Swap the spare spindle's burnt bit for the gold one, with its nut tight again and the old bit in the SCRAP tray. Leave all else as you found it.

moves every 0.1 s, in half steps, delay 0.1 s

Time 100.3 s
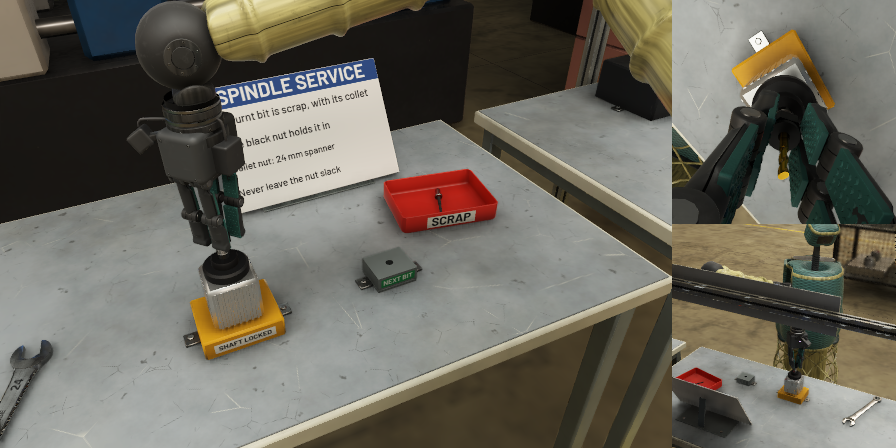C535 R457599385500600500542500591020e572523415

hold
R500500498500536500500
R500500498500574500500e500476488
R500500498500592500500
R500500498500600500500e497468483
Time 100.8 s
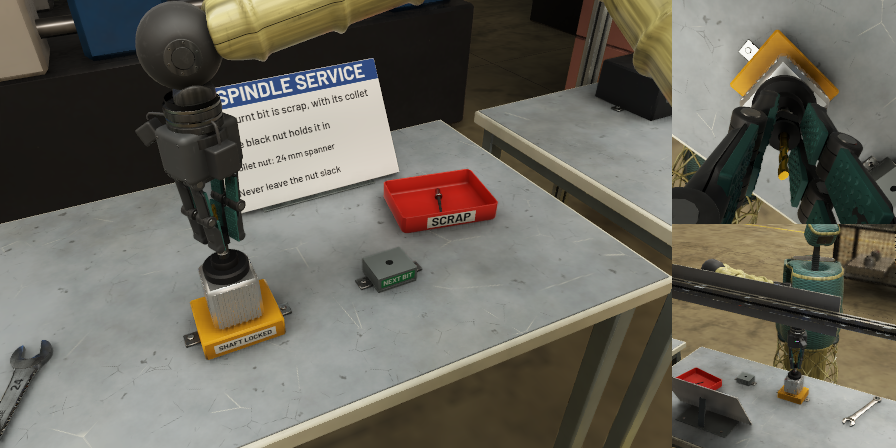C535 R457599385500600500571500570020e572520413

R500500498498606500500
R500500498498606500500e496466479
R498500498498606500500
R498500498498606498500e493464476
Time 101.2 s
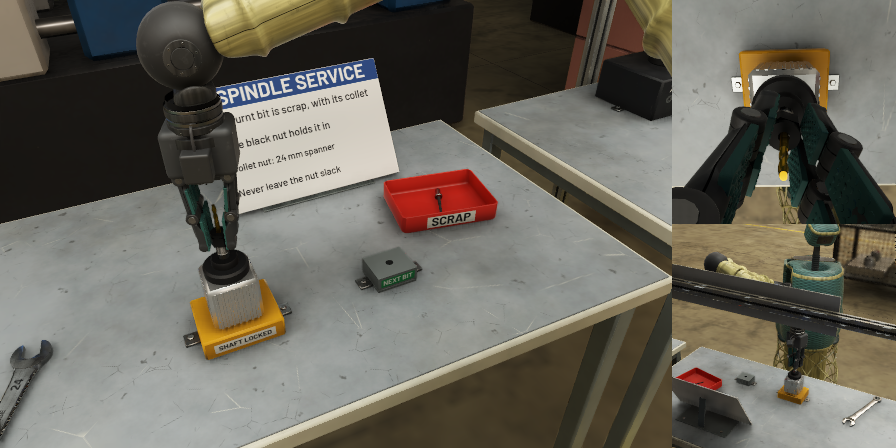C535 R457599385499600500599501489020e571510408

R498500498498606498500
R498500498498606500500e492460472
R500500498498606498500
R500500498498606498500e488458467
